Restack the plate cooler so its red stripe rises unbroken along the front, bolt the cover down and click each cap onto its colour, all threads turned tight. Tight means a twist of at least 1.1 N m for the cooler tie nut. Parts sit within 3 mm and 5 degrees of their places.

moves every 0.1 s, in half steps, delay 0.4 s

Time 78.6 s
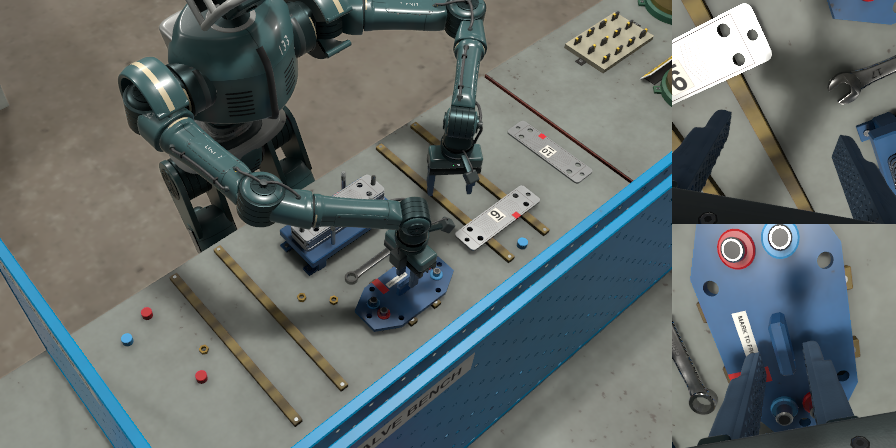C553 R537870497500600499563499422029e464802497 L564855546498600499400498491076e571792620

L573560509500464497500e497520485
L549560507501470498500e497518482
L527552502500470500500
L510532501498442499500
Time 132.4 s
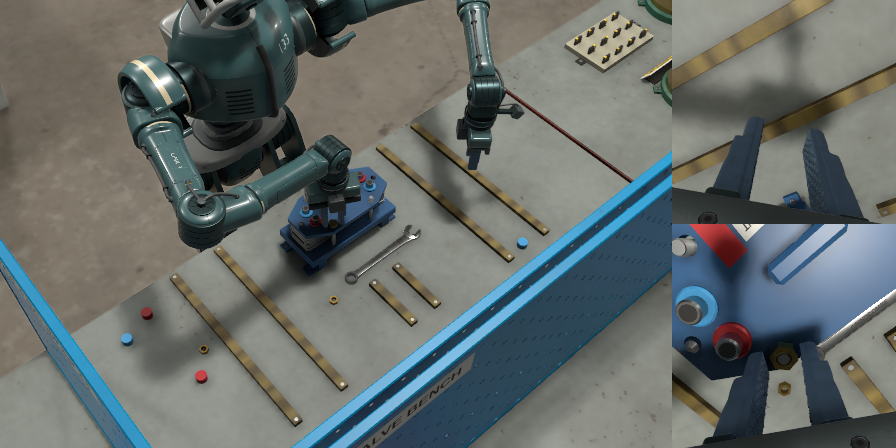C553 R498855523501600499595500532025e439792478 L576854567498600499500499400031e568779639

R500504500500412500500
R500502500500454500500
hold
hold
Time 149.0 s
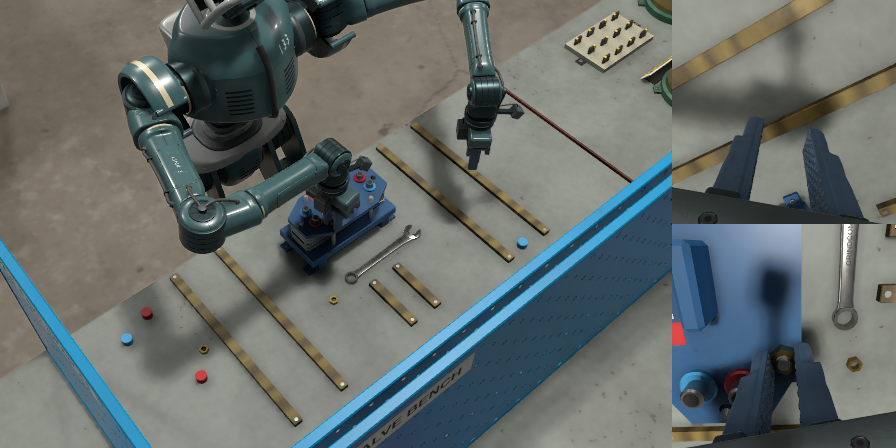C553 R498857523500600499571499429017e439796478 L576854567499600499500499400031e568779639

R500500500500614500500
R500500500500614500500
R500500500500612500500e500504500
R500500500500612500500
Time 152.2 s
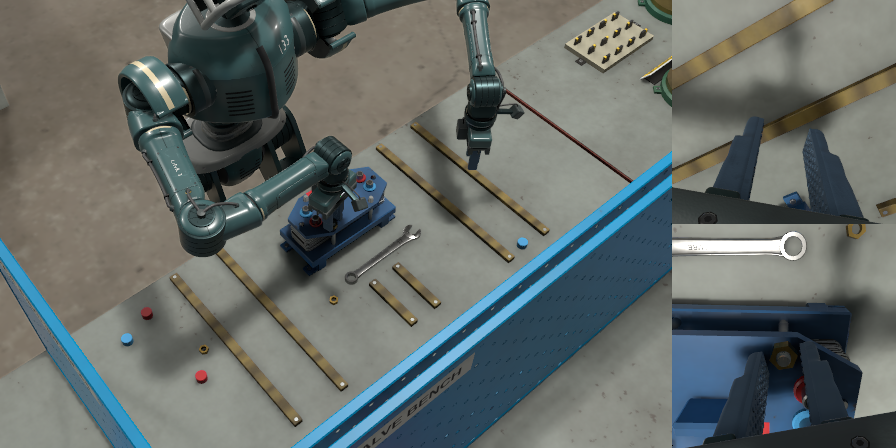C553 R498855523500600499449499414025e438799478 L576854567498600499500499400031e568779639

R500500500500386500500e503484500
R500500500500388500500
R500500500500388500500
R500500500500386500500
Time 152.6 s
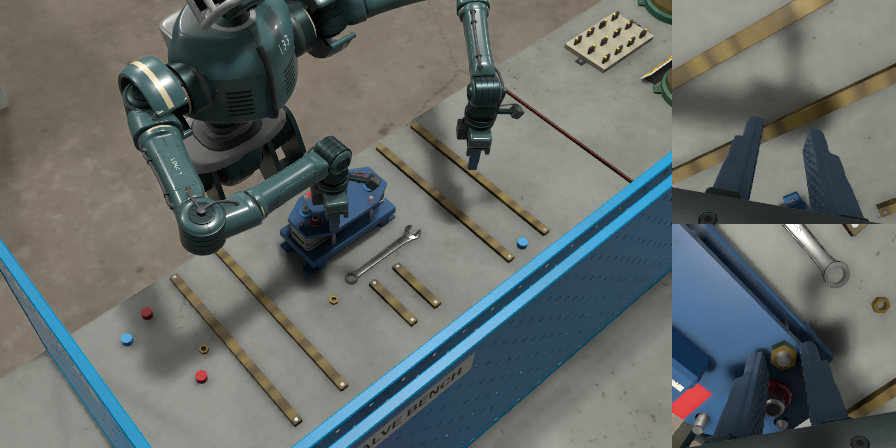C553 R498855523500600499527499404025e438797478 L576854567498600499500499400031e568779639

R500500500500386500500
R500500500500386500500
R500502500500386500500
R500504500500386500500
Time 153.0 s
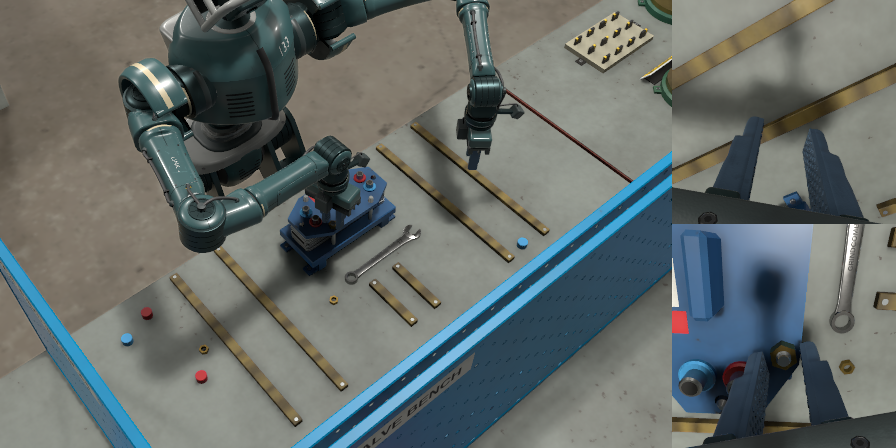C553 R498855523500600499588499453025e439795478 L576854567498600499499499400031e568780639

R500504500500388500500
R500504500500388500500
R500504500499386502500e502490501
R500504500499388502500 Le500492500
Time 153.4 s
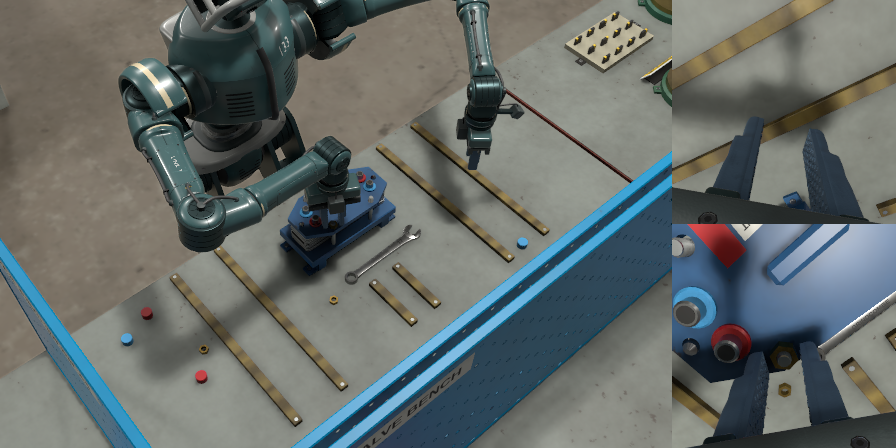C553 R498856523501600499595500531025e439794478 L576854567498600499500499400031e568780639

R500504500500410500500
R500504500500454500500
hold
hold
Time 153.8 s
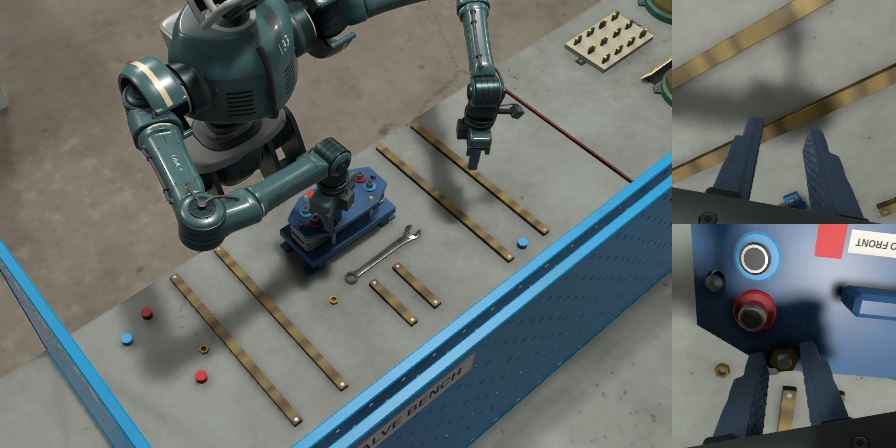C553 R498856523500600499543501590025e439793478 L576853567498600499500499400031e568779639

R500500500500500500475
hold
hold
hold
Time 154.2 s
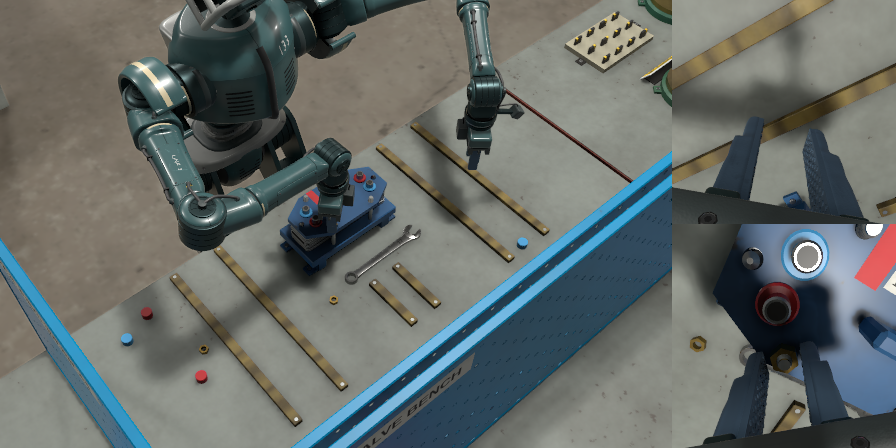C553 R498857523500600499514501599025e439793478 L576854567498600499500499400031e568779639

hold
hold
R500500500500524500500
R500500500500568500500e498498499
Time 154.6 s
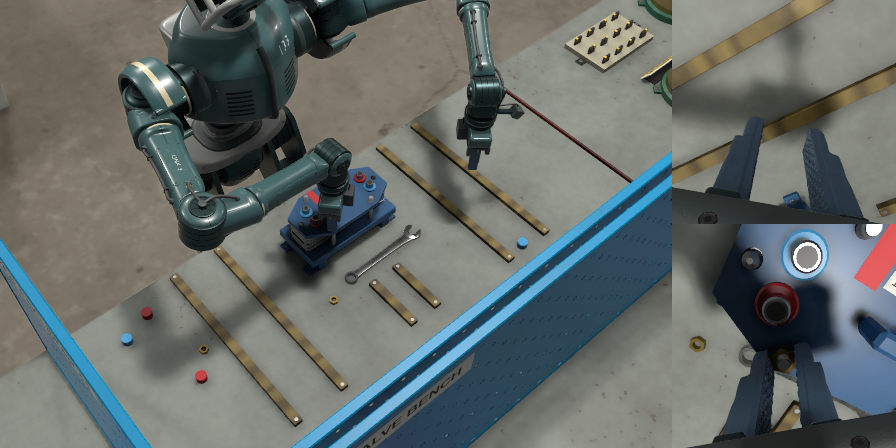C553 R498857523500600499514501599017e439793478 L576854567498600499500499400031e568779639

R500500500500600500500
R500500500500612500500
R500500500500612500500
R500500500500614500500
R500500500500614500500
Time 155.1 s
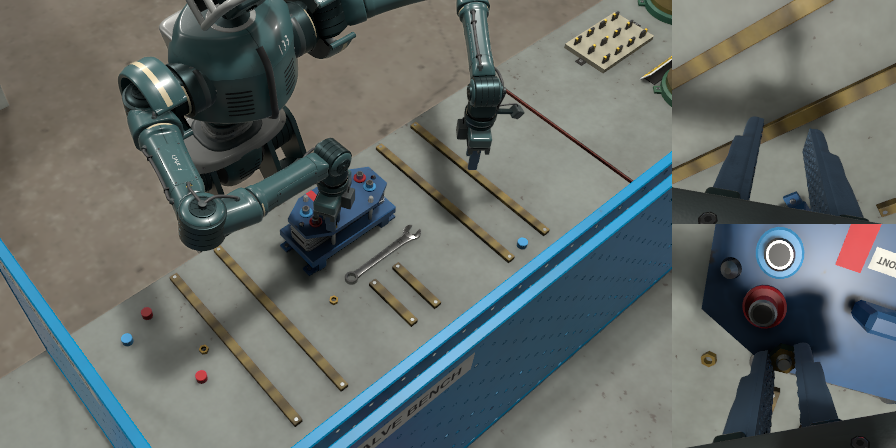C553 R498857523500600499543501590017e439793478 L576854567498600499500499400031e568779639

R500500500500614500500
R500500500501612498500
R500500500501614498500e496502499
R500500500500614500500 Le500504503
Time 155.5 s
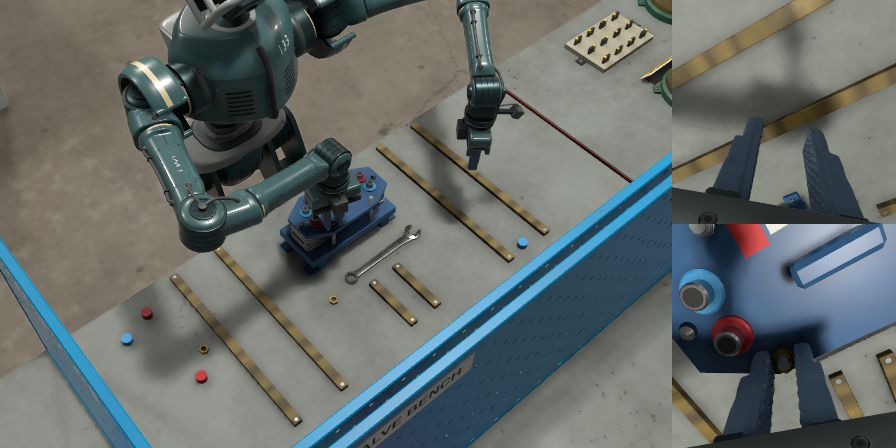C553 R498857523500600499595500531017e439795478 L576854567498600499500499400031e568779639

R500500500500614500500
R500500500500612500500
R500500500500612500500
R500500500500614500500
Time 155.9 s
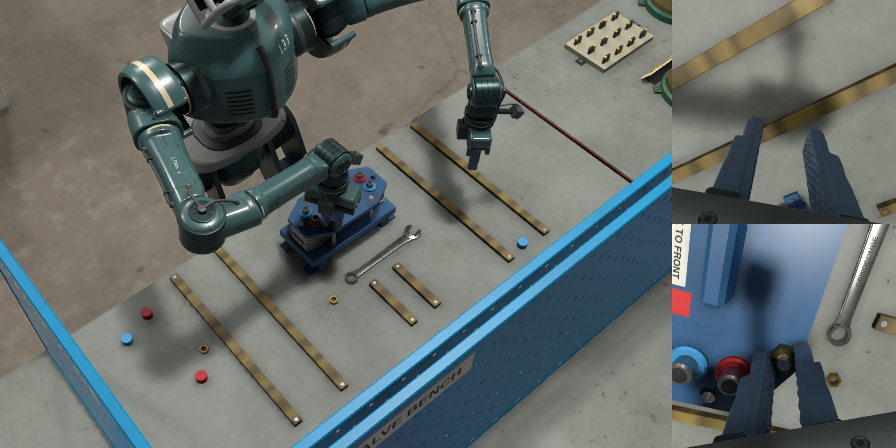C553 R498857523500600499588500453017e438796478 L576853567498600499499499400031e568778639

R500500500500614500500e500502500
R500500500500614500500
R500500500500614500500
R500500500500614500500
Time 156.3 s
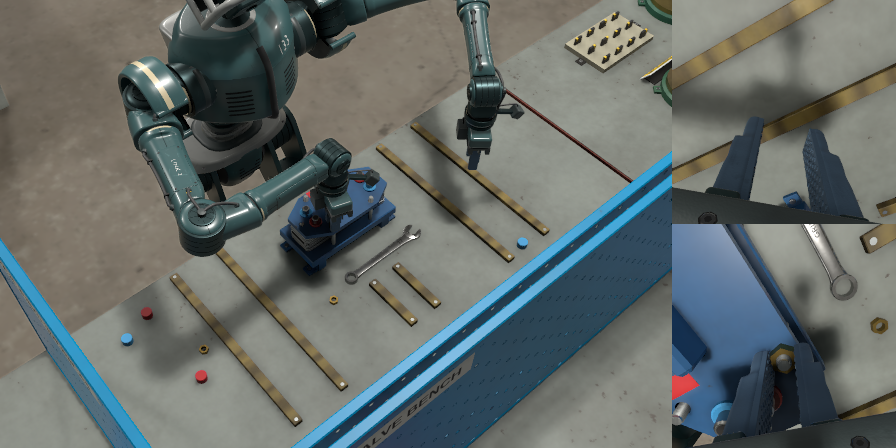C553 R497857523500600499528499404017e438798478 L576854567499600499500499400031e568779639

R500500500500616500500
R500500500500616500500
R500500500500616500500
R500500500500614500500
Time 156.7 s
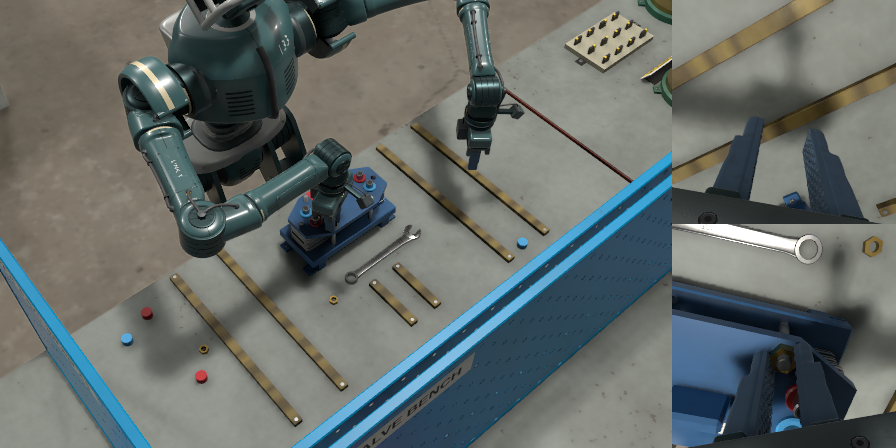C553 R497857523500600499450499413017e438799478 L576854567498600499500499400031e568779639

R500500500500614500500
R500500500500616500500
R500500500500616500500
R500500500500590500500
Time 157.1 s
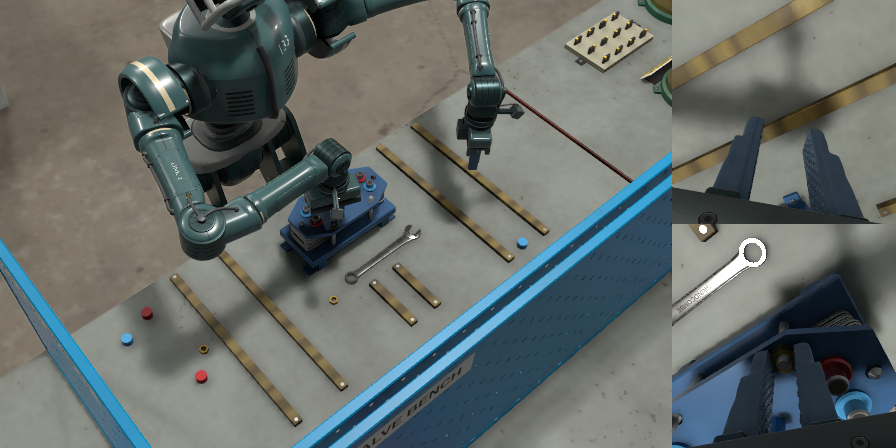C553 R498857523500600499403500476017e438802478 L576854567498600499500499400031e568779639

R500500500500548500500
hold
hold
hold
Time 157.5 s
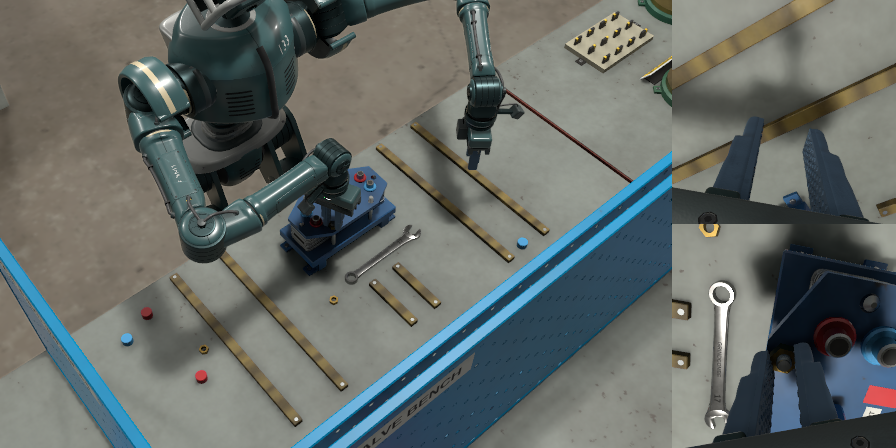C553 R498857523500600499415501553017e438805479 L576854567498600499500499400031e568779639

R500500500500500500510
R500498500500500500503
R500496500
R499490502
R500490500500480500505
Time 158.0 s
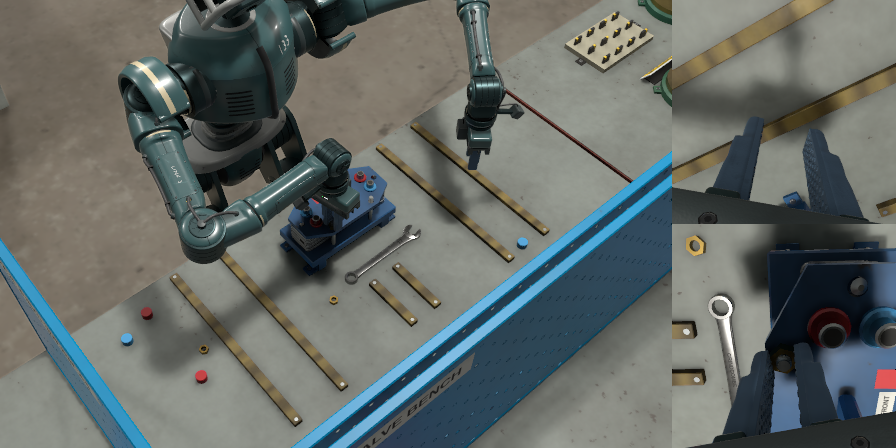C553 R498857523500600499422501563017e438806479 L576854567498600499500499400031e568779639

R500496500500442500500
R500500500500414500500
R500502500500404500500e500484497
R500500500500402500500
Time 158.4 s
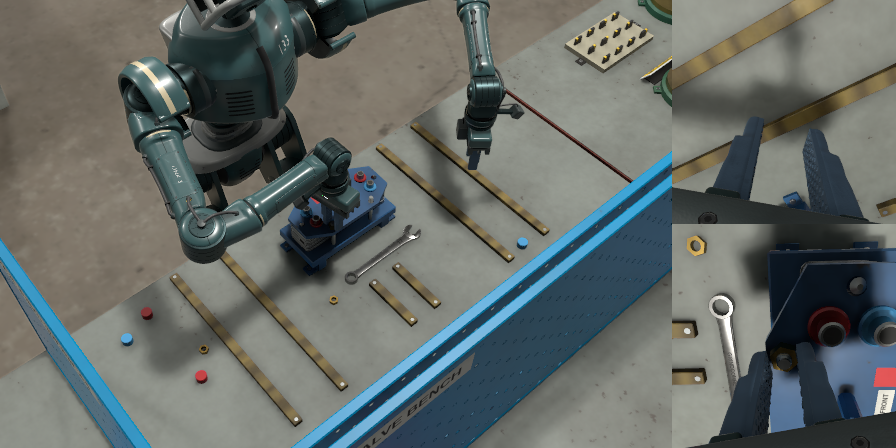C553 R498856523500600499422501563020e438805479 L576854567498600499500499400031e568779639

R500500500500402500500
R500502500500402500500
R500504500500402500500
R500504500500402500500
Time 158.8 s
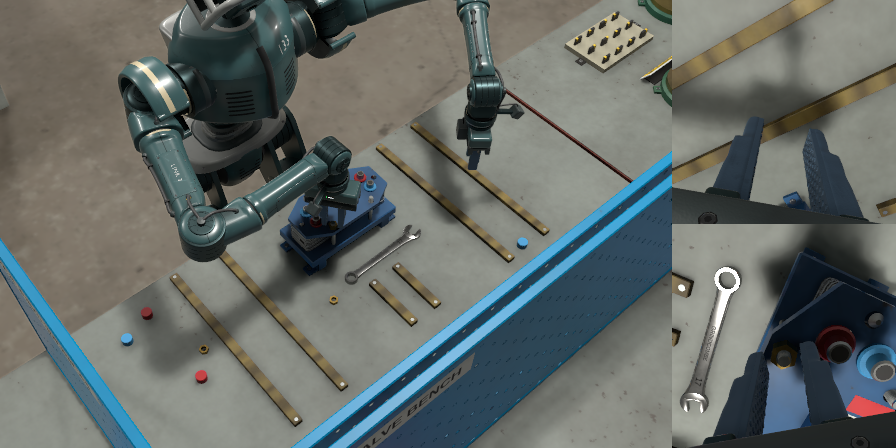C553 R498856523500600499401500516025e438803478 L576854567498600499500499400031e568779639

R500504500500402500500
R500504500498402499500
R500504500498402499500
R500502500500422500500
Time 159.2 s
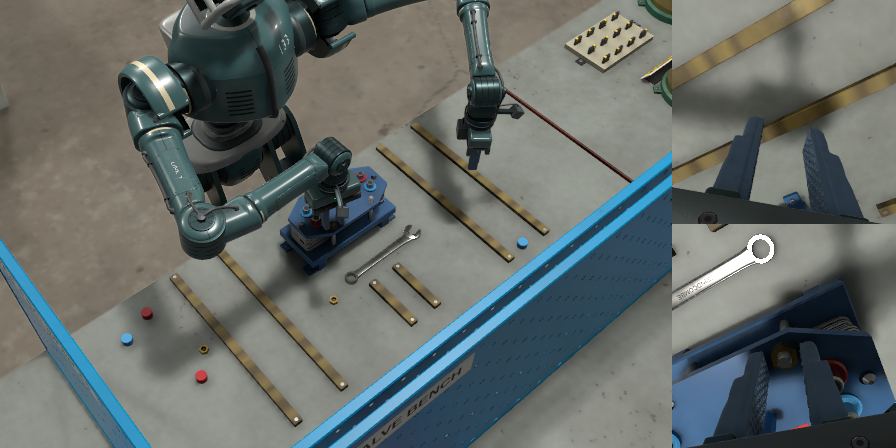C553 R498856523500600499414500448025e438801478 L576854567498600499500499400031e568779639

R500502500500460500500
hold
hold
R500500500500502500475
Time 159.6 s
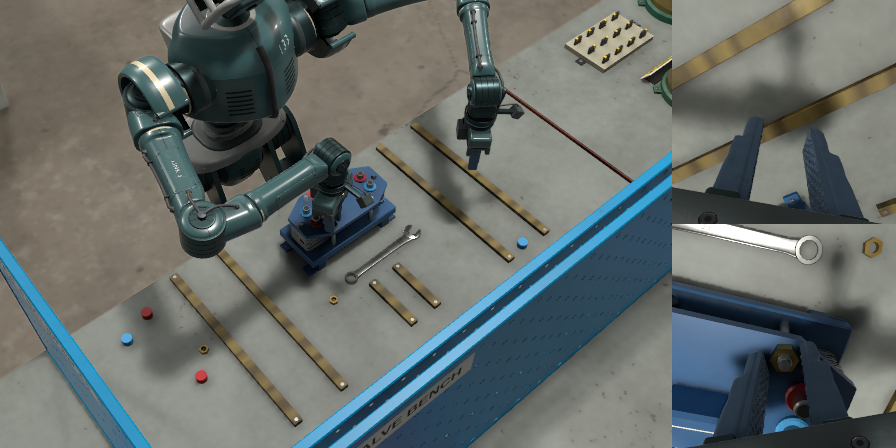C553 R498857523501600499468499405025e438800478 L576854567498600499500499400031e568779639

hold
hold
hold
hold
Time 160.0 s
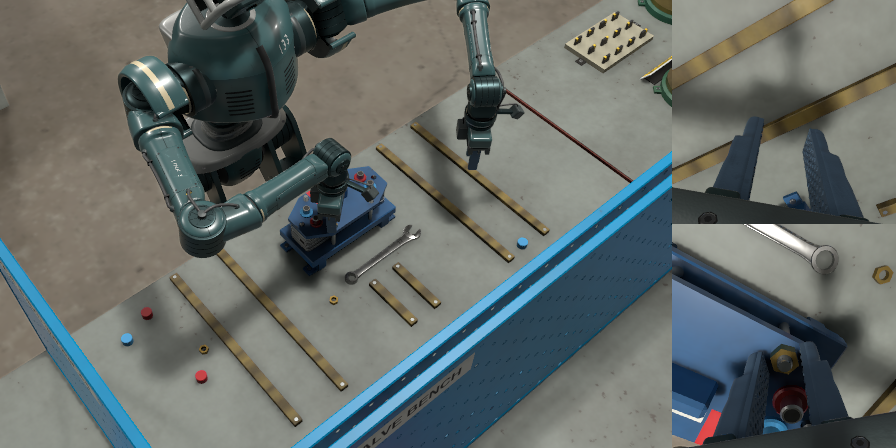C553 R498857523501600499485499401025e438799478 L576854567499600499500499400031e568779639

hold
R500500500502522501500
R500500500502562501500
R500500500500594500500
R500500500500606500500
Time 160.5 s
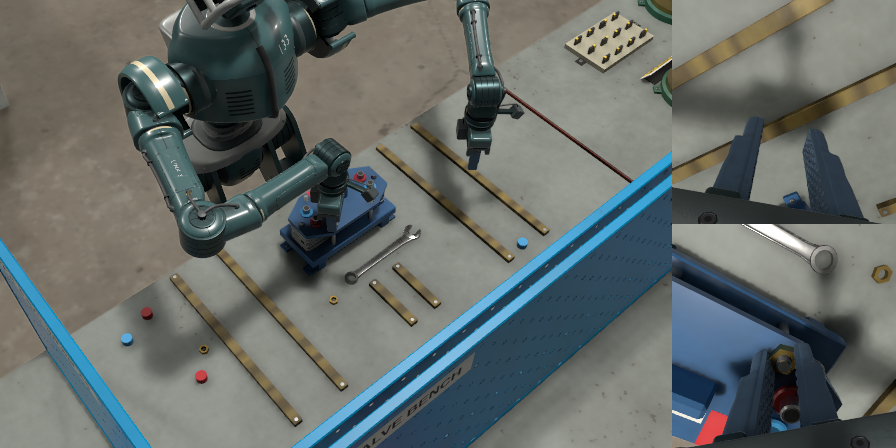C553 R498857523501600499484499401017e438799478 L576854567499600499500499400031e568779639

R500500500501584498500e502500501
R500500500501546498500
R500500500500518500500
hold
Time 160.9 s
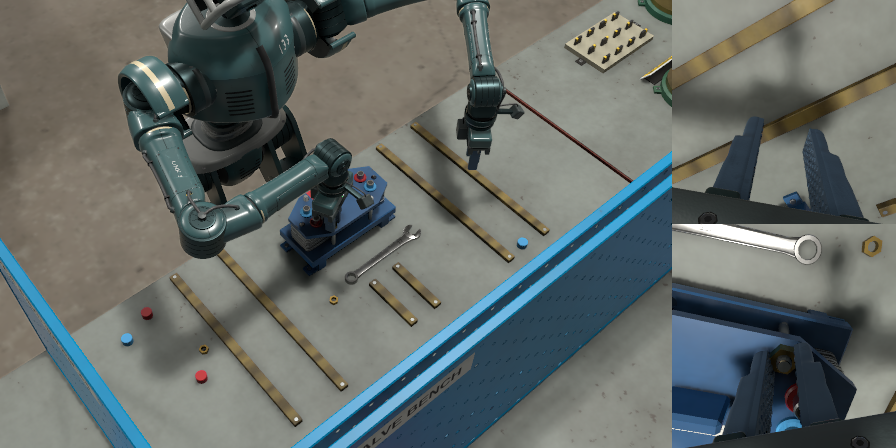C553 R498857523500600499450499413017e438800478 L576854567498600499500499400031e568779639

hold
hold
hold
hold
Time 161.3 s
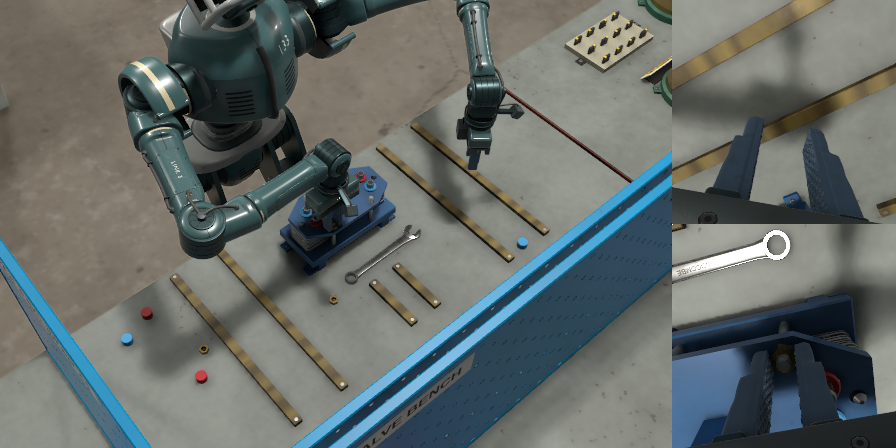C553 R497857523500600499423500437018e438800478 L576854567498600499500499400031e568779639

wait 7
R500500500500544500500
R500500500500584500500
R500500500500604500500
R500500500500598500500
R500500500501564498500
R500500500501526498500
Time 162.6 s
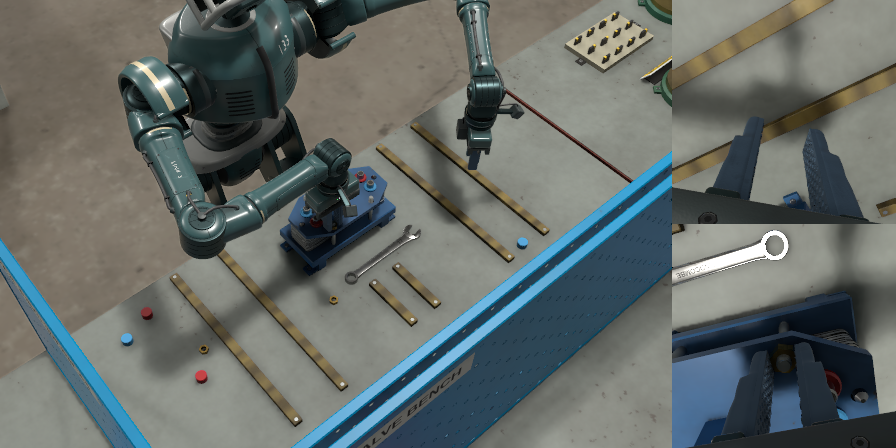C553 R498857523500600499417500444019e438801478 L576854567498600499500499400031e568779639

hold
hold
R500500500500498500510
R500500500500498500507
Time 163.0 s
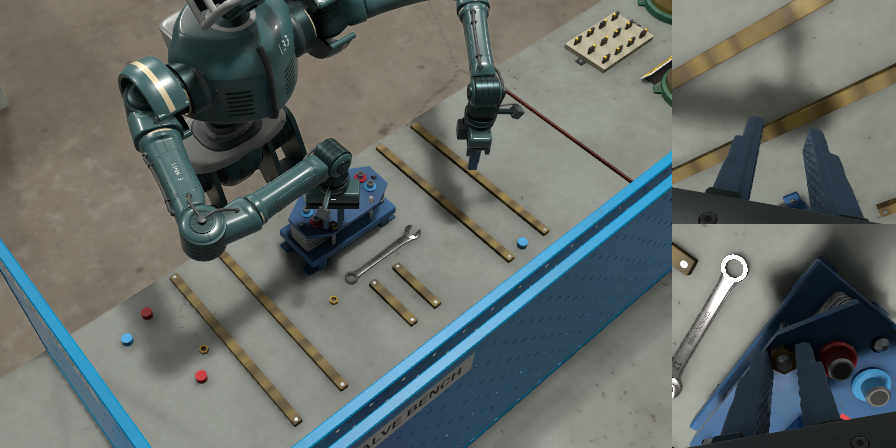C553 R498857523500600499400500504018e438803478 L576854567498600499500499400031e568779639

R500498500
hold
R500496500 L498496499
R500478500500498500500 L494482495
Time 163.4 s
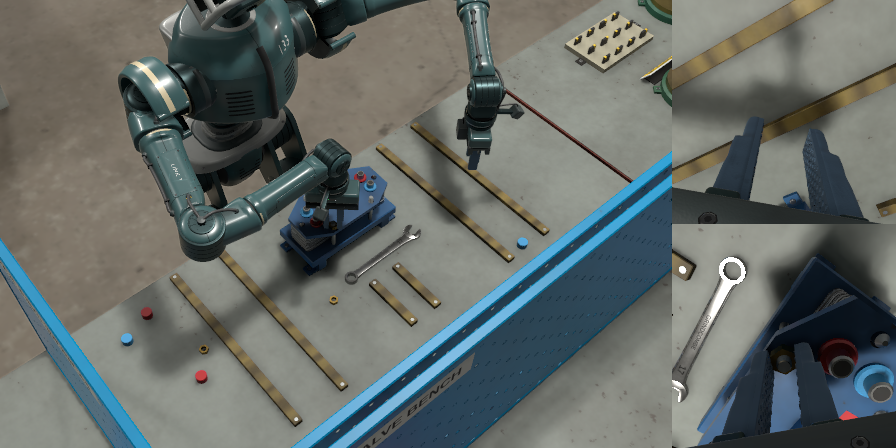C553 R498857523500600499400500506021e438803478 L576854567498600499500499400031e568779639

R497456497500494500500 L483468486
R484444484500482500500 L461470462500506500500
R466444469500472500507 L440486444500512500500e505476447
R448462451500466500500 L426504433500516500500
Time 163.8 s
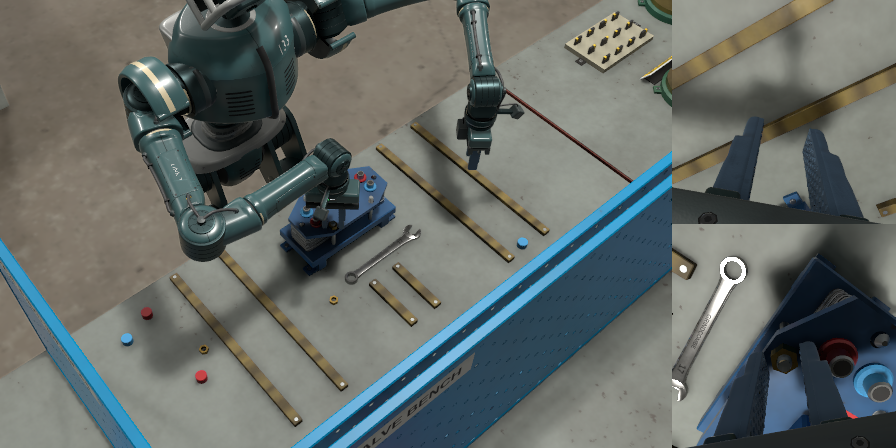C553 R498857523500600499400500506025e438803478 L576853567498600499500499400031e568779639

R437482442500462500500 L424514428500516500500
R431498439499462502500 L424522428500516500500
R431504439499462502500 L426524430500516500500e497496411
R429510438500462500500 L425526431499518502500e491498409
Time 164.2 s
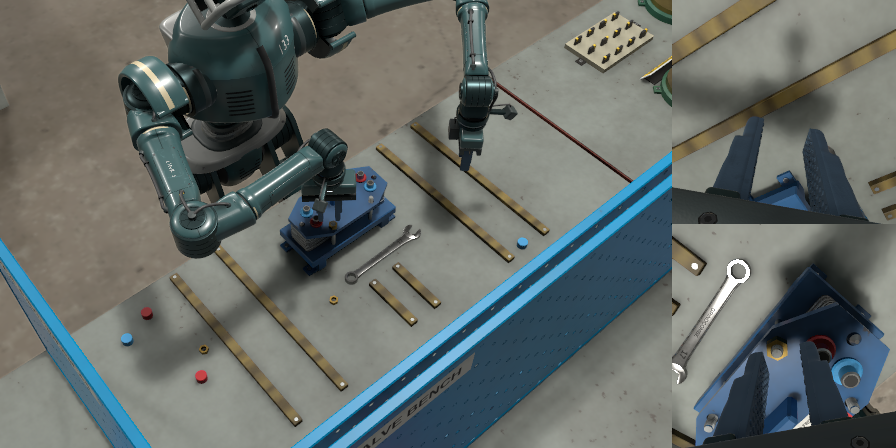C553 R494847520500600499400500494029e434797476 L569849560498600499495499400031e568776633

R431512439500464500500 L426526430497518500500e485502406
R431514439500464500500 L426528430498516499500e481506408
R431514439499462502500 L426528430500516500500e475512406
R431514439499462502500 L426528430500516500500e469516409
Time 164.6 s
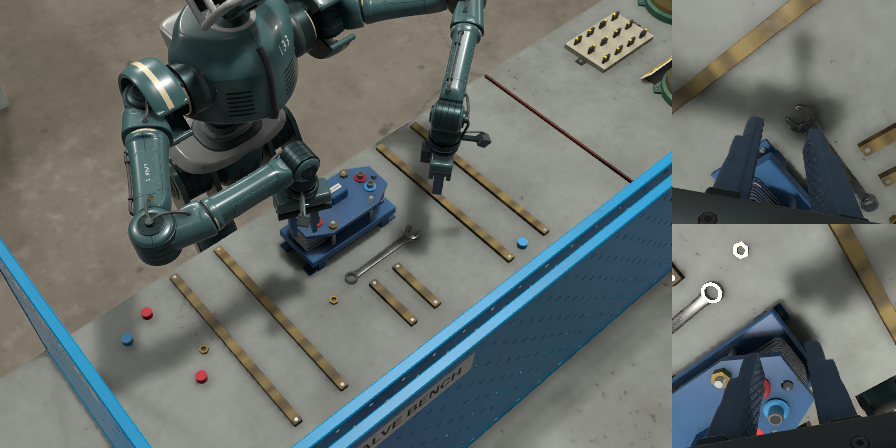C553 R481845508500600499405500468032e416796471 L553852546498600500484500401031e569774615

R431514439500462500500 L426526430499516502500e464518412
R431516439500462500500 L425528431499516502500e459522416
R431516439500462500500 L425528431500516500500e453522419
R431516439499462502500 L426528430498518499500
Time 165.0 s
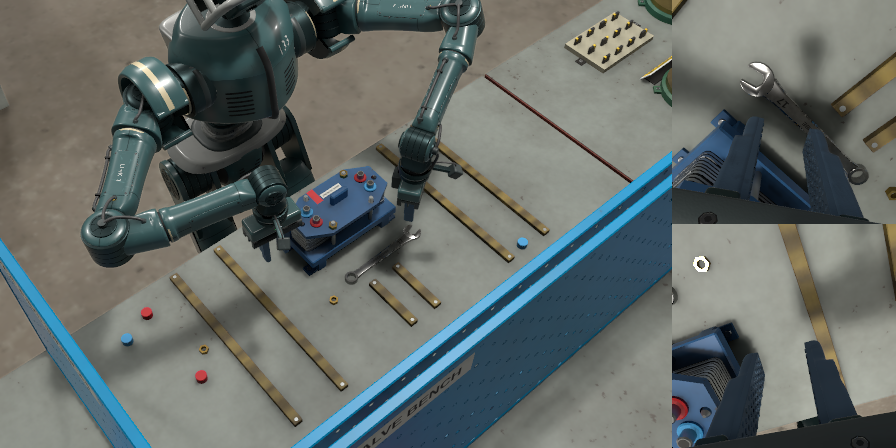C553 R466847495501600499417500444032e395796471 L537858531498600500472500404031e565775596

R431518439499462502500 L427528431498518499500
R432522441500462500500 L428532434500516500500
R432524441500462500500 L428536434499516502500
R436532443500462500500 L432544435499516502500e431540439
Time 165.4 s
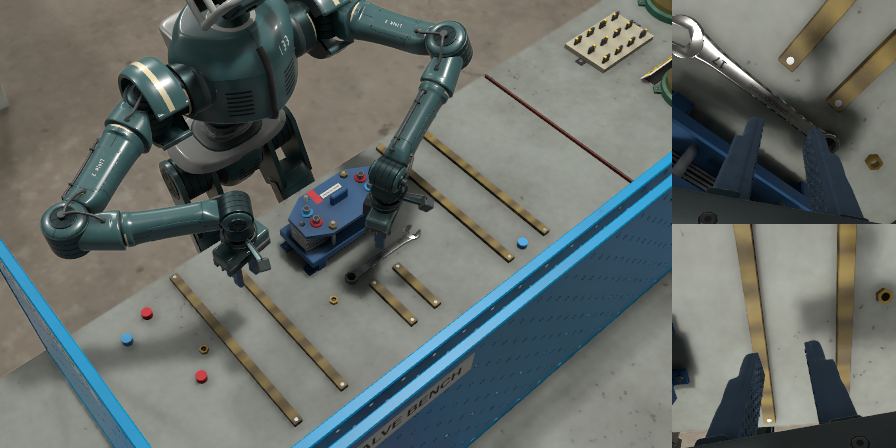C553 R452850483501600499435500424032e377796476 L521864517498600501461500408031e556780577

R443540450499464502500 L440552444498516499500
R462546465499470502500 L460554461498512499500
R481542482500478500500 L480548480497510500500
R494526495500488500500 L495530493
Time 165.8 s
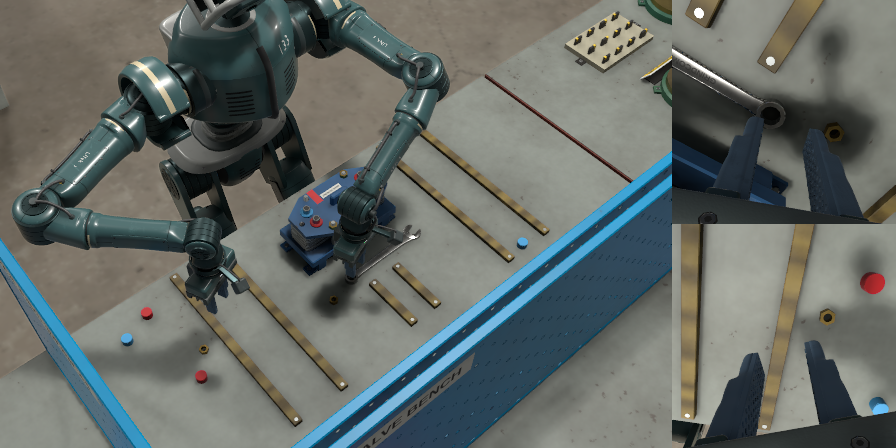C553 R437855470500600499458500409032e363795483 L506870503498600501450499413031e543788562

L500510497500502500500
L500500500
hold
R500502500 L500502500
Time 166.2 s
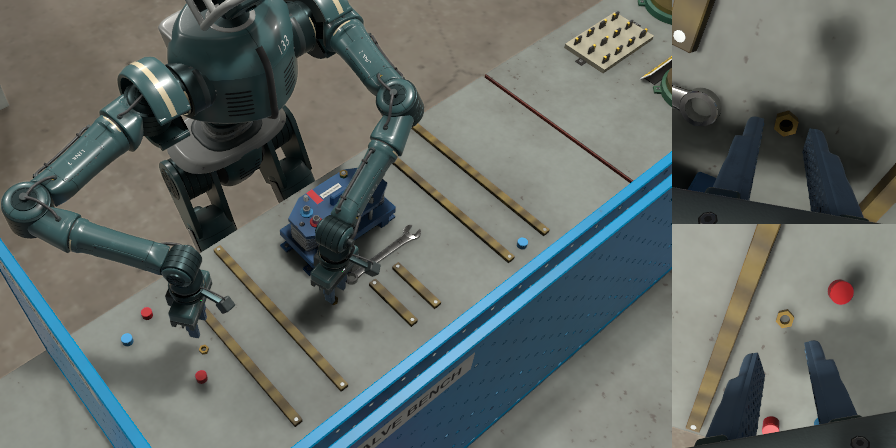C553 R428863463500600500478500402032e359795486 L497881495498600501443499418031e532796554

R500510500500498500500 L500510500500498500500
R500522500500494500500 L497518503500496500500
R502532501500482500500 L497520503
R502538501500470500500 L499516502500498500469
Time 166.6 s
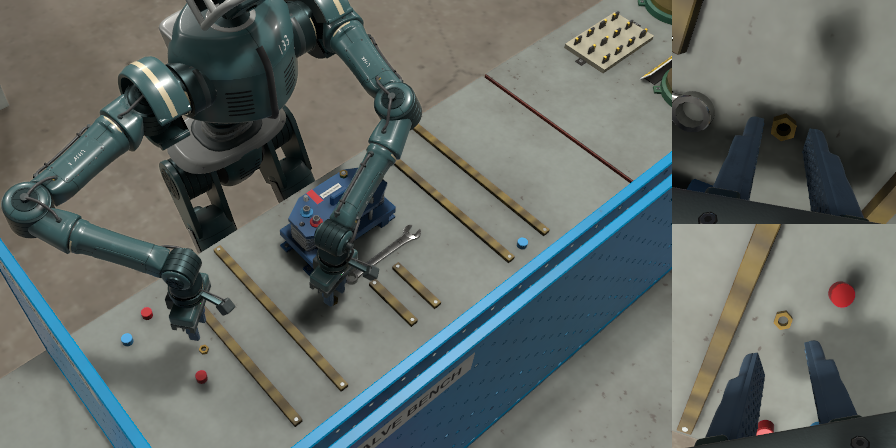C553 R428865463500600499480499402032e358795486 L496883494498600501442499419031e531797554

R500540500500464500500 L500510500
R500540500500462500500
R500540500500464500500
R501538498500464500500
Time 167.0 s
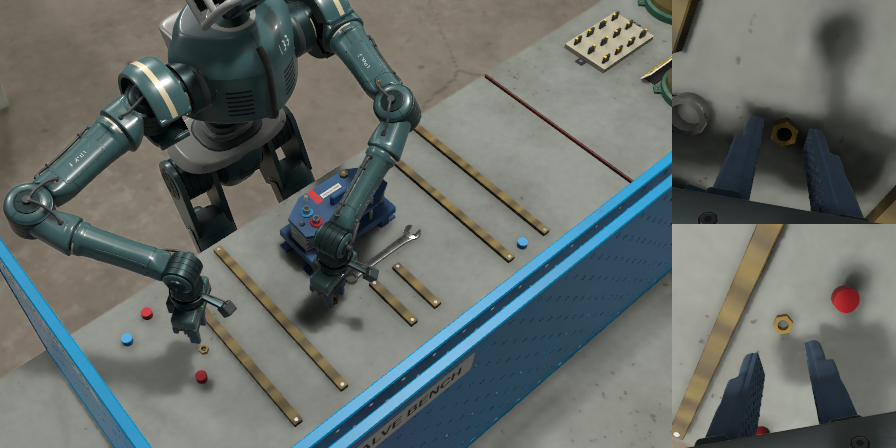C553 R428868463500600499485499401032e359796486 L496885495498600501443499418031e531799554

R500532500500470500500
R500524500500478500500
R500514500498488499500 L500500500
hold
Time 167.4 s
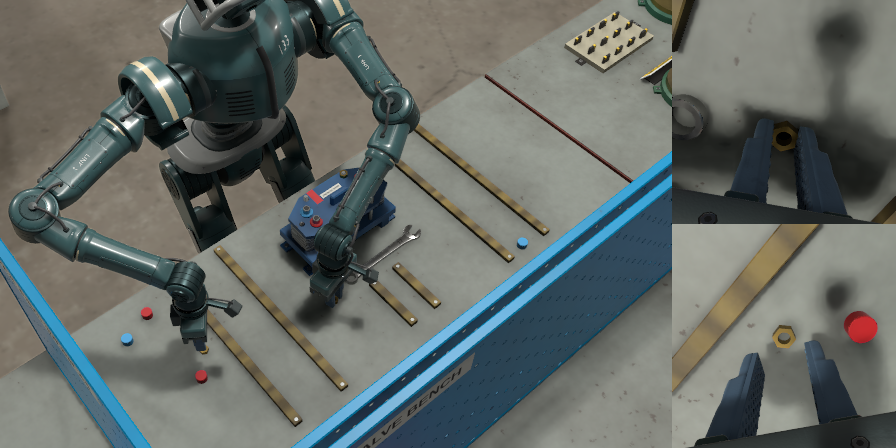C553 R428877463499600499512499401032e361798485 L496887495498600501444499417017e530800554

R500500500500500500500
hold
hold
L497478503500498500500
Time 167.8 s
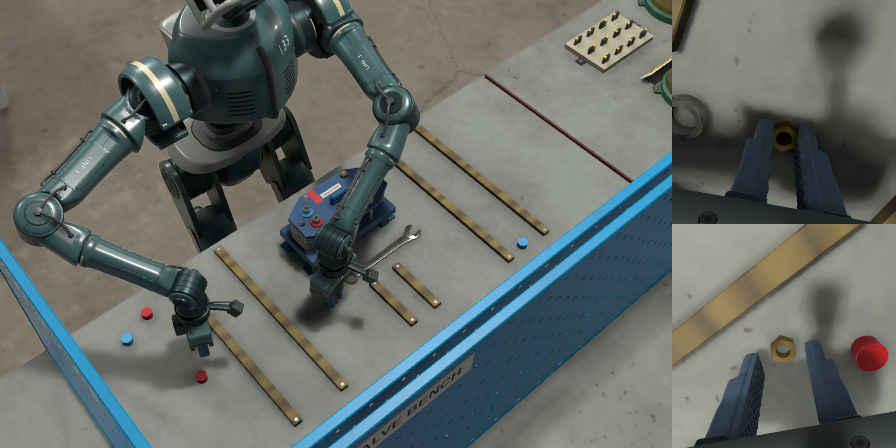C553 R428882463500600499528499404032e362800484 L496887495498600501444499417017e530800554

L496454507500496500500e513464503
L497426519500488500500e527442512
Re500500500 L495412530500480500500e531432516
L491404542500474500500e535428524
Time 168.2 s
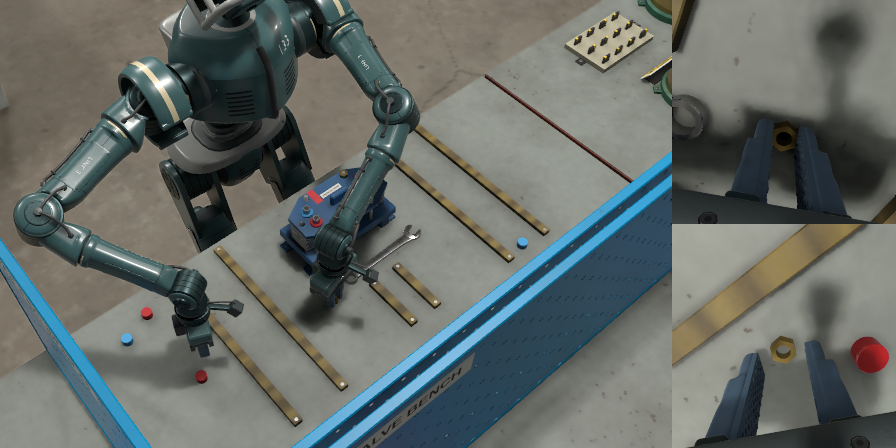C553 R428882463500600499528499404032e362800484 L496887495498600501444499417017e530800554

L487408549502474501500e531432526
L485412558502474501500e528434529
L481418565500474500500e527436533
L475430576500472500500e523440535
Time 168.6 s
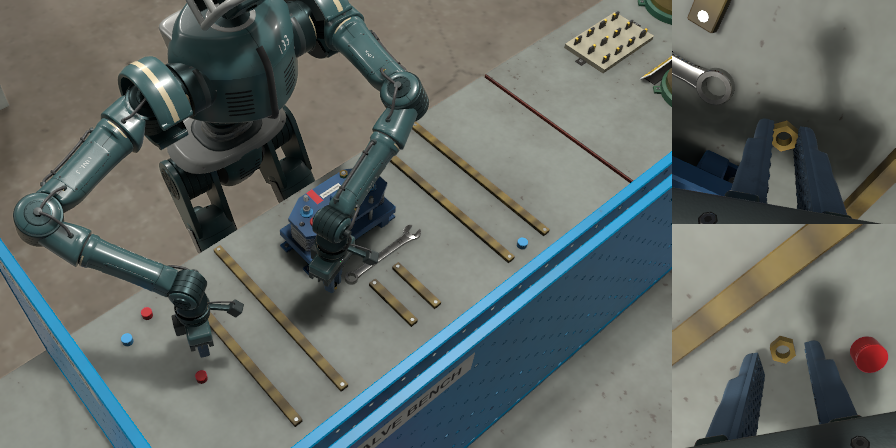C553 R428882463500600499528499404032e362800484 L495873498498600500450499413017e535790556

L473442585502472501500e520446535
L468458594502474501500e516452534
Re503492497 L466474597502474501500
L464496598503474500500
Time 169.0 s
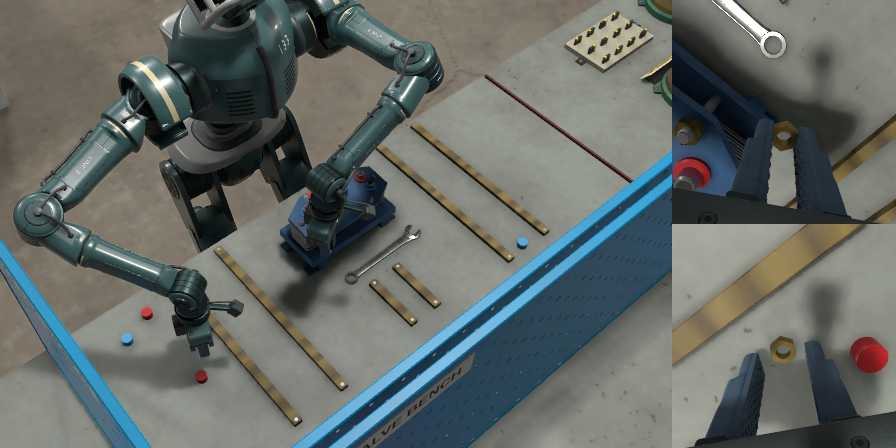C553 R428882463500600499528499404032e362800484 L492855510498600500467499406017e541776563

L467512592503474500500
L476530566500480500500
L486538538500484500500
L494530516
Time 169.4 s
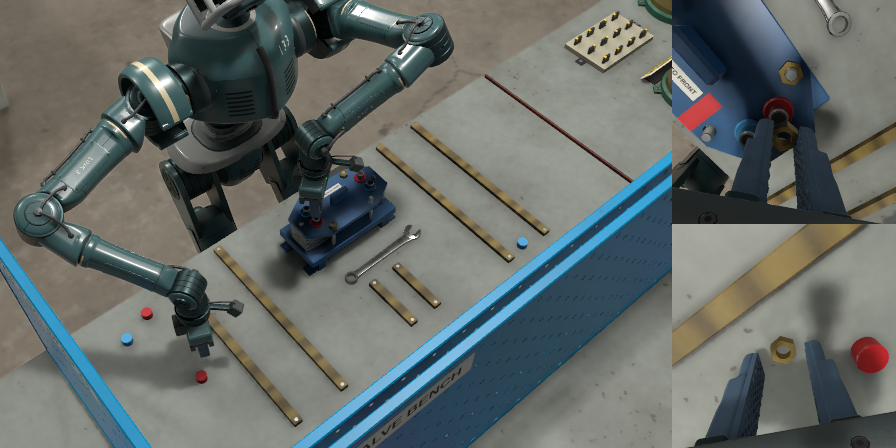C553 R428882463500600499528499404032e362799484 L486845528498600500486499401017e545765570

hold
hold
hold
L500502497500492500500
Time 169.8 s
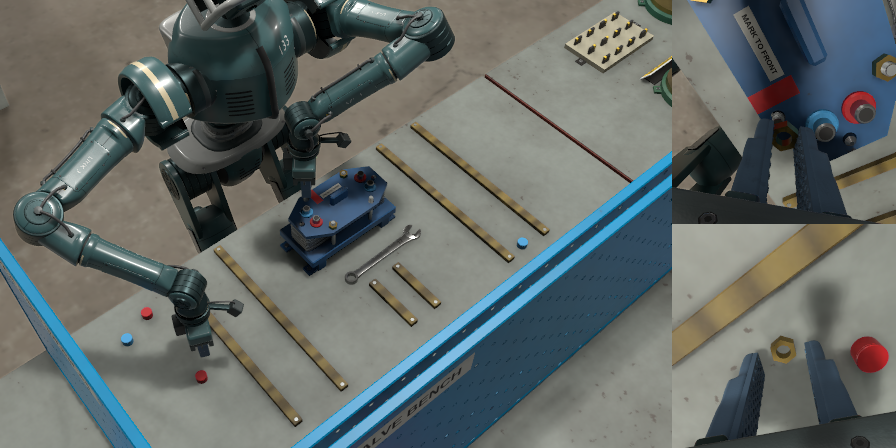C553 R428882463500600499528499404032e362799484 L481850543498600500501500400017e545764570

L500504497500486500500
L498508499500484500500
L500510500500484500500
L500512500500488500500
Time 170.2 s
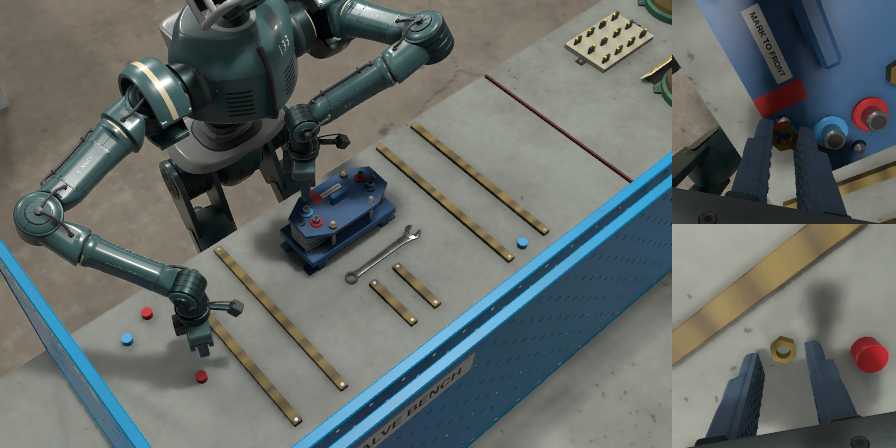C553 R428882463500600499528499404032e362799484 L481851543498600501502501400017e545765570

L500514500
L500516500
L500518500500508500500e497504495
L501510498500544500500e500504497
